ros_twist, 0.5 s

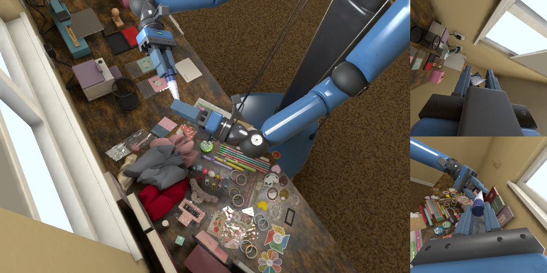R 571 -61 1056, 17 96 -21, 83 -3 55, 25. L 595 41 1033, 54 -84 5, 20 18 96, 34. Camera 770 406 1708, -26 -34 -90, -85 52 5

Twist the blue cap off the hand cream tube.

right_twist: {linear: {x: -0.001, y: -0.003, z: -0.001}, angular: {x: -0.36, y: -2.07, z: 0.45}}
right_gripper: {position: 0.014}
left_twist: {linear: {x: -0.001, y: -0.001, z: -0.002}, angular: {x: 0.04, y: 0.26, z: -0.07}}
left_gripper: {position: 0.026}
